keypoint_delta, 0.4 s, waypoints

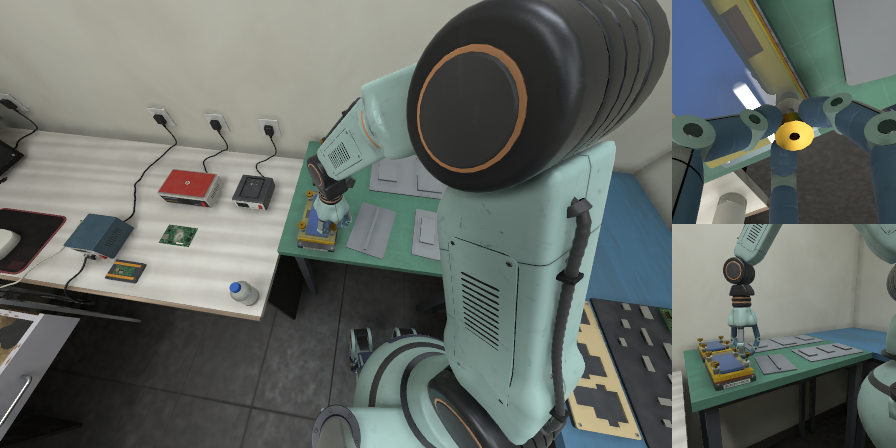R -12 602 333, 0 100 0, 39 0 -92, 16, tips 0 -10 145, 17 9 146, -17 10 146. Base. Camera 1503, 0 87 49, 100 0 0

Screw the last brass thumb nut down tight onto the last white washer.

R498502499505499487494499514t500507497i483493492m519493491 B500500500
